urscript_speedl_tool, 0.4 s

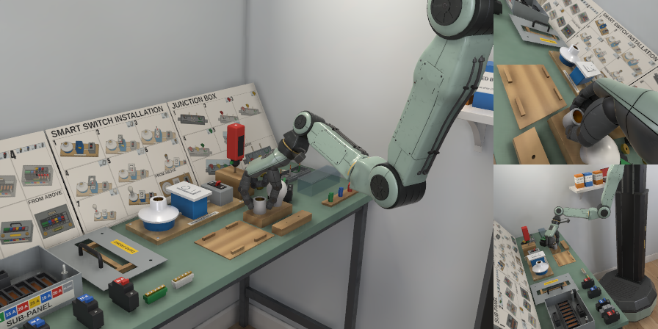R 51 661 1447, 0 100 0, -98 0 20, 30, tips 20 32 148, 31 81 149, 8 81 149, -13 49 74. Base. Camera 1518, 1 35 94, 100 -2 0

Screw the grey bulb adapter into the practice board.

speedl(in_tool([0.000, 0.000, -0.055, 0.00, 0.00, 0.00]), a=5)
rq_move(223)
set_thumb([0.000, 0.000, 0.000])
set_index([0.000, 0.000, 0.000])
set_middle([0.000, 0.000, 0.000])
set_ring([0.000, 0.003, -0.006])
set_base([0.000, 0.000, 0.000])
